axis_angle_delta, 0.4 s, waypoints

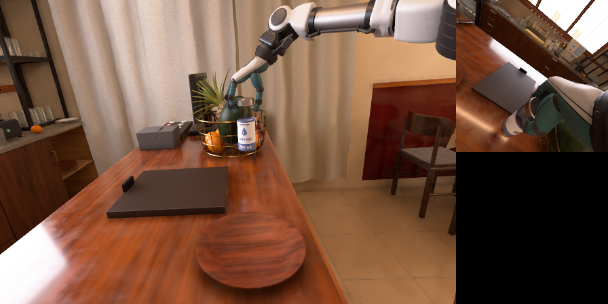R 66 -773 216, -1 0 -100, 71 -70 0, 44, tips 15 20 124, 21 78 126, 4 80 126, -12 71 121. Camera 575 -294 325, -63 -71 -32, -73 68 -7

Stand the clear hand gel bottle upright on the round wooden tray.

position: 11.9 10.6 0.4; rotation: 0.31 -0.59 -0.75 0.7; gripper: 2.9; thumb: 0.2 2.0 -0.5; index: -0.1 -1.4 -0.2; middle: 0.0 -0.7 -0.1; ring: 0.0 -0.1 0.0
